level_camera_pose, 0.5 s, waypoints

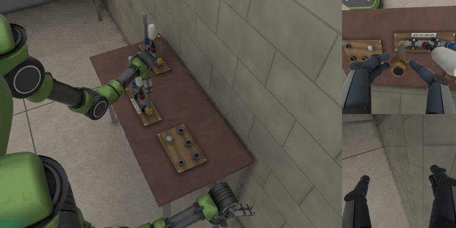R 214 1122 407, 54 83 14, 79 -56 24, 126, tips 0 -75 146, 12 74 147, -12 74 147. L -144 1132 1099, 3 100 -8, -34 8 94, 41, tips 0 31 145, 12 -27 146, -12 -27 147. Base. Camera 2129, -1 78 63, 100 1 0
R554781352554583514579444524126t500500500i500500500m500500500 L464783525503600492466508594041t500500500i500500500m500500500 B500500500

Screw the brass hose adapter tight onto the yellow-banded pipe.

L464783525507600500400507493043t500500501i500499500m500499500
